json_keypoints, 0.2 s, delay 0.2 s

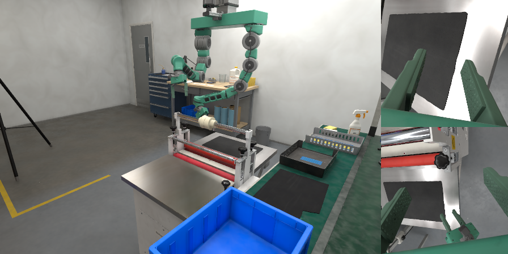R 456 -29 1132, 18 28 -94, 24 -94 -23, 104. L 246 37 870, 34 66 -67, 6 -72 -69, 49. Base. Camera 1474 1132 1434, -66 -68 -33, -72 70 0
{"right": {"points": [435.0, -61.9, 1245.4, 441.3, 29.8, 1146.3, 471.2, -87.1, 1117.7]}, "left": {"points": [205.1, -43.0, 949.9, 247.5, 11.9, 846.1, 243.7, 61.4, 893.4]}, "base": [0.0, 0.0, 0.000]}

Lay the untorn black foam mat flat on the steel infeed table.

{"right": {"points": [434.7, -61.9, 1245.3, 441.1, 29.6, 1146.2, 471.0, -87.3, 1117.7]}, "left": {"points": [205.4, -50.2, 986.5, 248.9, -3.6, 876.7, 244.0, 57.7, 931.9]}, "base": [0.2, 0.0, 0.000]}
